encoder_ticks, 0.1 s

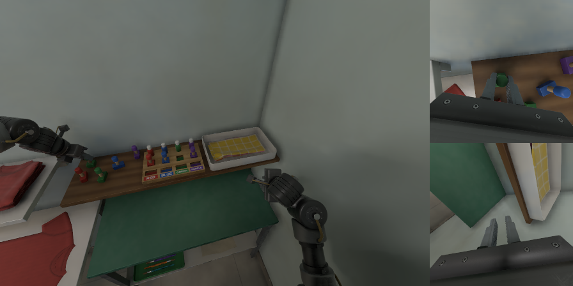R joints 11 2 -4 124 -40 -94 137, 534 -205 1084, 67 -4 -74, 74 -3 67, 18. L joints 87 59 -101 63 -50 4 92, 647 580 1104, 45 -4 -89, -8 -100 0, 22. Torso joints 941. Base. Head 0 41. Camera 134 1 1645, 75 0 -66, 0 -100 0
2168,2073,1999,3460,1589,982,3607,18,3032,2723,903,2770,1482,2096,3096,22,941,0,0,2048,2049,2519

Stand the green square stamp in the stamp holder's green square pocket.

2168,2073,2000,3460,1589,982,3607,18,3039,2727,904,2776,1475,2094,3097,16,941,0,0,2048,2049,2518
